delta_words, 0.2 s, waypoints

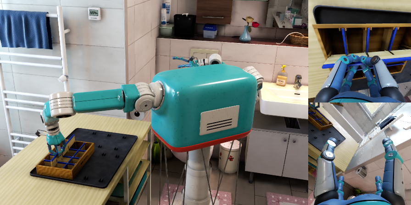R 140 554 1821, -93 31 20, 21 -1 98, 126, tips 0 -73 123, 72 0 123, 0 72 123, -72 0 123. L -457 867 1432, 6 99 15, -53 -10 84, 3, tips 0 8 122, 9 0 122, 0 -9 122, -8 0 123. Base. Camera 1754, 1 38 92, 100 -1 0

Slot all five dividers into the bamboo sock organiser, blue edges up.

R right 0 tipaway 0 L down 1 near 1 tipnear 2 close 3t499478484i470500474m499532473r533500472
